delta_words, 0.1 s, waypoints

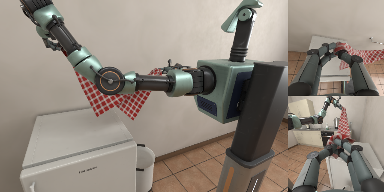R 120 228 1095, -69 -1 -72, -72 0 69, 0, tips 0 -5 144, 12 4 147, -12 -7 143. L -377 50 722, -21 58 78, 89 -22 41, 0, tips 0 3 146, 12 -8 147, -12 -2 145. Camera 1419, 1 35 94, 100 -4 0

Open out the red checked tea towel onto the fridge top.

R left 10 up 17 near 5 ccw 2 open 1t500529480i500472484m500483488 L left 22 down 19 near 13 tipnear 2 ccw 3t500467476i500528483m500523486
